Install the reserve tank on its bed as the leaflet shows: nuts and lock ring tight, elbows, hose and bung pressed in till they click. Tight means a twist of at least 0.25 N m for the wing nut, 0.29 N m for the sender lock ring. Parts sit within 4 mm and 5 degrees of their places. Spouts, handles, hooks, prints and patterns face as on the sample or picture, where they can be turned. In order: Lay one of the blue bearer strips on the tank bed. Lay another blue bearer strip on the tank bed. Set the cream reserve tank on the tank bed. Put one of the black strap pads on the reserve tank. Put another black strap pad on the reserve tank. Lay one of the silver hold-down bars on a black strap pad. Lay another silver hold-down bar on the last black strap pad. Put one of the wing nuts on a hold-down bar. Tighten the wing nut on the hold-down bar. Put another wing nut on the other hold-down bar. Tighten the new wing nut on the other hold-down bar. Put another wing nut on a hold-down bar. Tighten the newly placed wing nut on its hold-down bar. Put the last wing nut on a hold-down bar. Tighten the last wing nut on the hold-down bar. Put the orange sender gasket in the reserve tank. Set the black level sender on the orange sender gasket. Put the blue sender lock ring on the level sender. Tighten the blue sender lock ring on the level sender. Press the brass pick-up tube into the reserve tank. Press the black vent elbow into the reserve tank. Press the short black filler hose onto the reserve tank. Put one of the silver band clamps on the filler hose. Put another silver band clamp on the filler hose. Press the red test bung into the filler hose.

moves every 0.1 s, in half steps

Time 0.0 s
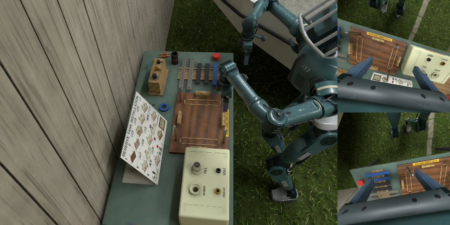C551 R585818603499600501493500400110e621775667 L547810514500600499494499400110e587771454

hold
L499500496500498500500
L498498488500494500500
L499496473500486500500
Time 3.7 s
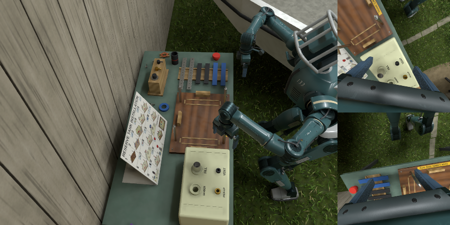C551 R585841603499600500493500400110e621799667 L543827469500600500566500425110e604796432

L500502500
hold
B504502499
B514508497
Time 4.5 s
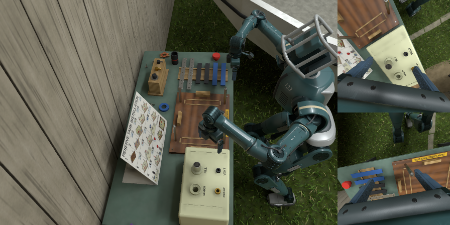C551 R567841596499600500491500400110e608799660 L523827464500600500564500423110e585796426

B553529490
B551528491
B545525492
B536520493
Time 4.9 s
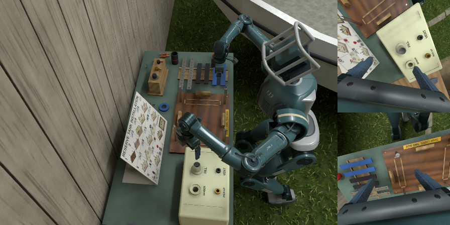C551 R546842588500600501488501401110e588799651 L499827457500600500562500422110e560796418

B525513495
B512506498
hold
hold
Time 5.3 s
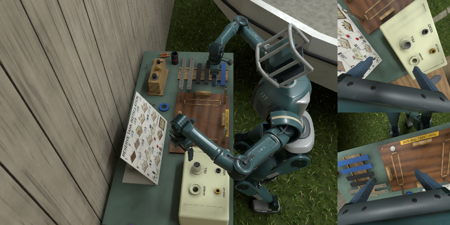C551 R542841587500600501487501401110e582799649 L493827456500600500562500421110e551796416

hold
hold
hold
hold
R501504504500504500500
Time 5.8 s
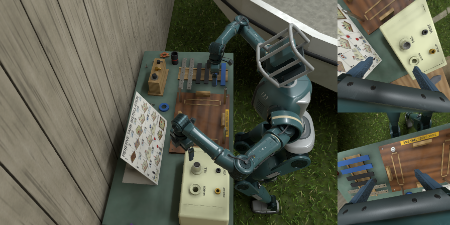C551 R542841587499600501487500401110e582799649 L494827457500600500562500421110e552796416

R503510510500510500500
R508518519500518500500
R511524527500526500460
R515532534500532500460
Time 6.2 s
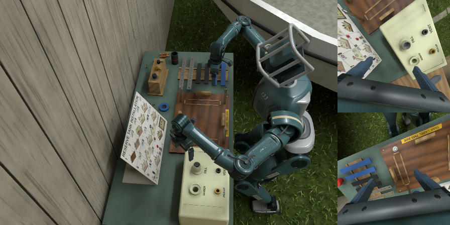C551 R544846592499600500472500404102e586801652 L494827456500600500562500421110e552796416

R517536537500536500460
R517536540500538500460
R517536540500538500460
R517538540500538500466
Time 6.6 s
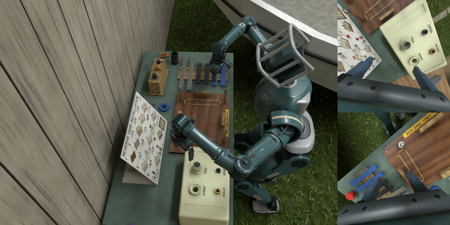C551 R547854600499600500446500416066e596806656 L494827456500600500562500421110e552796416

R517536540500538500500
R517536540500538500500
R517536540502538499500
R517538540500538500500
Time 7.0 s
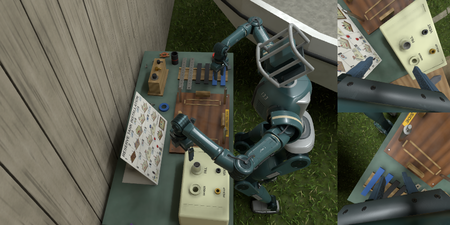C551 R551862609500600501425500434046e606809659 L494827456500600500562500421110e552796416

R517536540500538500500
R518536542500538500500
R517536540500536500500
R517536540500538500500
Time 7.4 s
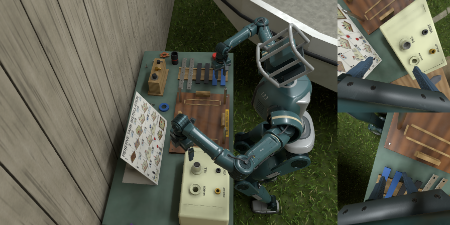C551 R555870618500600500409500458046e616812660 L494827456500600500562500421110e552796416

R517538540500538500500
R517538540503538500500
R514536540503536500500
R514534540500536500500
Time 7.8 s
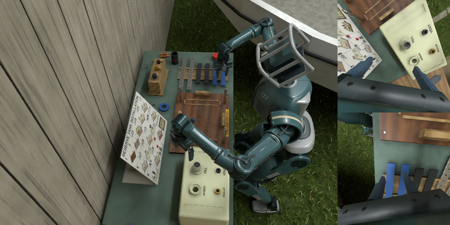C551 R558878626500600501401500485046e624813660 L494827456500600500562500421110e552796416

R516534539500538500500
R516532536500534500500
R512528531500528500500
R509520521500520500500
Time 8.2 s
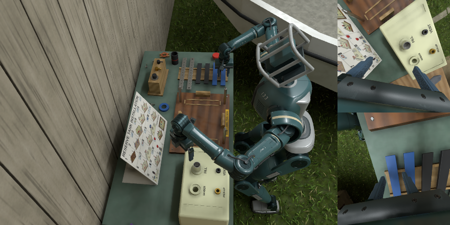C551 R561884634500600501400500508046e629813660 L494827456500600500562500421110e552796416

R506512513501514502500
R502506506
hold
hold
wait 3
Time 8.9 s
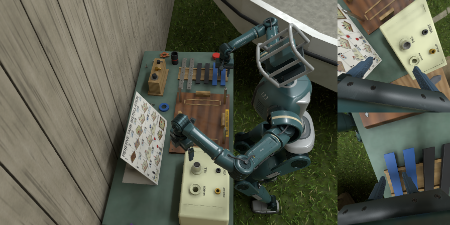C551 R562885635499600501401499512046e631813659 L494827456500600500562500421110e552796416

hold
R498508501
R498516501
R498526501
R500532503
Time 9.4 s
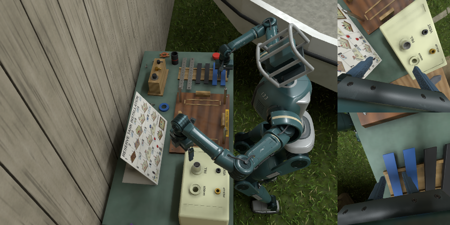C551 R561888635499600501401499512046e629813660 L494827456500600500562500421110e552796416

R501526502
R500514500
hold
R500502500
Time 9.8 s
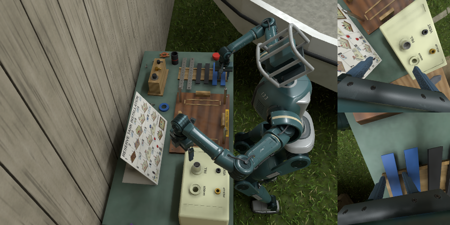C551 R561892635499600501401499512046e628813660 L494827456500600500562500421110e552796416

R500500500500500500460
R500500500500500500460
R500500500500500500460
R500500500500500500464
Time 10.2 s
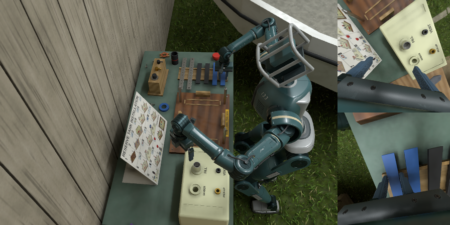C551 R561892635499600501401499512030e628813660 L494827456500600500562500421110e552796416

hold
hold
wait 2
R500488500
R497474500
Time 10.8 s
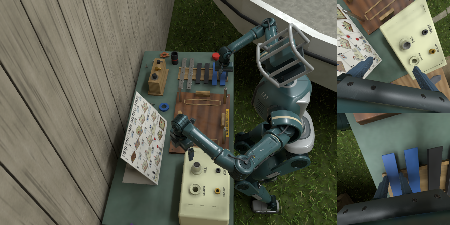C551 R561892635499600501401499512029e628813660 L494827456500600500562500421110e552796416

R490462498502506499500
R481456495502512499500
R465458492500520500500
R454468488500528500500
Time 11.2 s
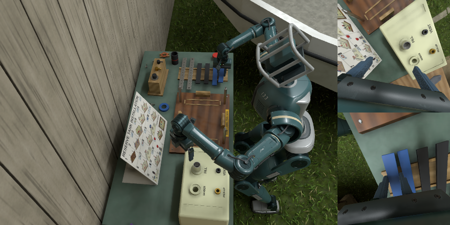C551 R557883634500600501402499521029e626813660 L494827456500600500562500421110e552796416

R445478483500532500500
R440486479500536500500e435496499 Le500502500
R441490475500538500500e433492497
R443488474501538502500
